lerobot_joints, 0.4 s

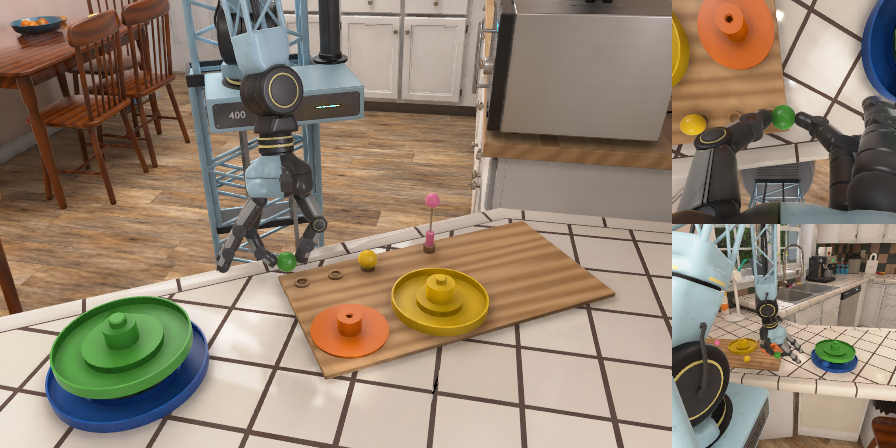R joints 15 27 16 140 63 -9 25, 563 -13 901, 32 -3 -95, -3 -100 2, 29, tips 0 -28 175, 30 107 170, 0 24 177, -30 109 170. Torso joints 527. Camera 1390 -89 1455, -84 17 -51, 21 98 -2
{"j1.pos": 15.1, "j2.pos": 26.7, "j3.pos": 15.9, "j4.pos": 139.5, "j5.pos": 63.0, "j6.pos": -8.9, "j7.pos": 25.4, "grip.pos": 19, "thumb_x.pos": 0.0, "thumb_y.pos": -28.3, "thumb_z.pos": 175.3, "index_x.pos": 30.3, "index_y.pos": 107.2, "index_z.pos": 170.2, "middle_x.pos": 0.0, "middle_y.pos": 24.3, "middle_z.pos": 177.2, "ring_x.pos": -30.3, "ring_y.pos": 108.8, "ring_z.pos": 169.8, "t1.pos": 527.5}

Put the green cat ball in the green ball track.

{"j1.pos": 9.1, "j2.pos": 23.9, "j3.pos": 5.0, "j4.pos": 138.2, "j5.pos": 74.3, "j6.pos": -3.2, "j7.pos": 15.1, "grip.pos": 10, "thumb_x.pos": 0.0, "thumb_y.pos": -19.2, "thumb_z.pos": 172.7, "index_x.pos": 30.3, "index_y.pos": 98.7, "index_z.pos": 175.2, "middle_x.pos": 0.0, "middle_y.pos": 11.3, "middle_z.pos": 173.2, "ring_x.pos": -30.3, "ring_y.pos": 104.4, "ring_z.pos": 172.5, "t1.pos": 527.5}
